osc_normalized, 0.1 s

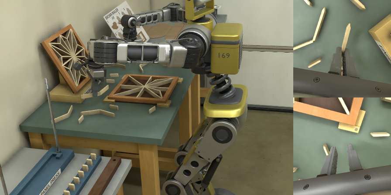R 418 -211 66, 0 1 -100, 89 45 0, 22. L 469 154 65, 12 7 -99, 60 -80 2, 5. Base. Camera -248 1648 815, 28 -86 -43, -96 -28 -6

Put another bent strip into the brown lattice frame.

[0.130, -0.112, -0.008, -0.005, -0.001, 0.213, 0.60, -0.126, -0.110, -0.003, 0.016, -0.002, -0.080, 1.00, 0.000, 0.000, 0.000]
